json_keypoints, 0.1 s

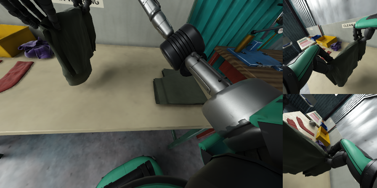R 744 -34 1124, 37 28 -89, 44 79 43, 4, tips 18 31 125, 23 50 125, 4 51 126, -13 47 121, -28 88 110. L 572 49 1125, 47 -9 -88, -72 -62 -33, 4, tips 13 -31 125, 24 -49 125, 6 -51 127, -13 -48 122, -27 -49 109. Base. Head -26 40. Camera 164 -34 1223, 54 -34 -77, -43 -90 9
{"right": {"points": [700.0, -67.7, 1230.5, 739.0, -43.5, 1119.0, 749.3, -24.8, 1129.2], "thumb": [17.8, 31.5, 124.5], "index": [23.2, 49.6, 125.4], "middle": [3.8, 50.6, 125.6], "ring": [-12.5, 46.9, 121.3], "little": [-27.6, 88.0, 109.6]}, "left": {"points": [515.7, 59.1, 1230.4, 563.5, 41.4, 1121.1, 581.0, 56.4, 1129.1], "thumb": [12.7, -30.6, 125.1], "index": [24.3, -49.3, 125.3], "middle": [5.7, -50.7, 126.7], "ring": [-12.8, -48.2, 122.4], "little": [-27.3, -49.2, 108.9]}, "base": [0.0, 0.0, 0.000], "head": [-0.452, 0.700]}

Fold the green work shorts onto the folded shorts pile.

{"right": {"points": [697.8, -71.3, 1232.0, 738.1, -45.8, 1121.4, 746.8, -30.0, 1130.1], "thumb": [17.5, 57.4, 114.8], "index": [19.2, 34.6, 118.2], "middle": [4.5, 43.2, 121.6], "ring": [-12.5, 47.2, 122.1], "little": [-27.1, 89.2, 109.6]}, "left": {"points": [512.5, 56.1, 1232.2, 562.1, 39.9, 1123.6, 576.4, 52.1, 1130.2], "thumb": [17.8, -61.4, 113.7], "index": [18.8, -33.5, 118.7], "middle": [5.1, -40.2, 121.0], "ring": [-12.5, -47.9, 121.9], "little": [-28.0, -49.2, 108.8]}, "base": [-22.5, -33.7, 0.011]}
